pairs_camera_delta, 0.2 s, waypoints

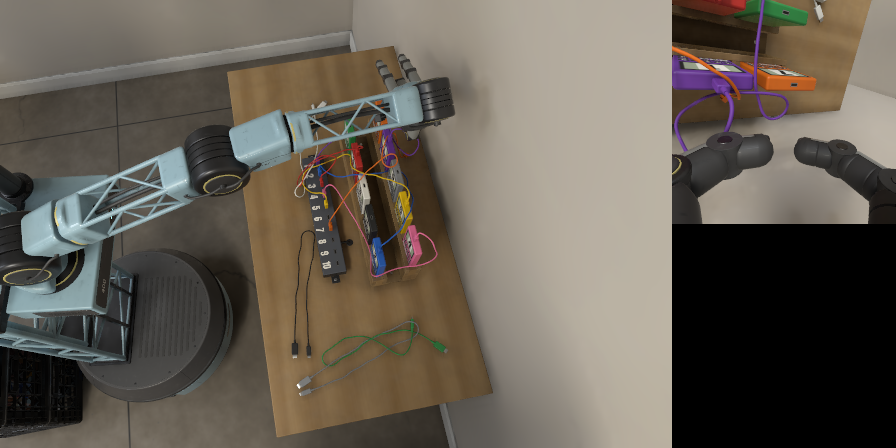R 173 -301 1296, -11 -16 98, -26 -95 -18, 16, tips 0 -21 158, 30 125 156, 0 18 160, -30 125 157. Base. Camera 1420, 0 -35 -94

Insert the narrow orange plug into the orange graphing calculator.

position x=-5 y=-5 z=+18 rotation rx=-0.1 ry=+0.5 rz=+0.0 grip=-1 thumb thumb_x=+0 thumb_y=+0 thumb_z=+0 middle middle_x=+0 middle_y=+0 middle_z=+0 ring ring_x=+0 ring_y=+0 ring_z=+0 | base forward=+0 left=+0 turn_left=+0.0
